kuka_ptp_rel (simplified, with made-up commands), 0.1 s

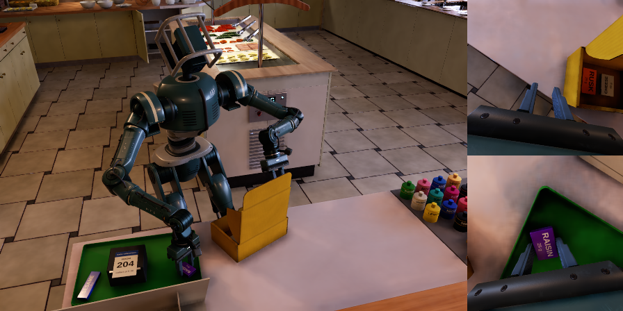R joints 54 46 -62 72 66 -83 7, 521 -353 779, 0 -2 -100, 24 -97 1, 43. L joints 51 45 -66 121 39 -83 67, 465 147 880, 50 -8 -86, -4 -100 7, 30. Torso joints 386. Base. Camera 1406 -795 1790, -69 52 -50, 61 79 -2

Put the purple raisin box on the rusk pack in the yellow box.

R: PTP_REL {A1 -0.06, A2 -0.01, A3 -0.02, A4 0.10, A5 -0.03, A6 0.01, A7 0.08}
R: GRIP(36.9)
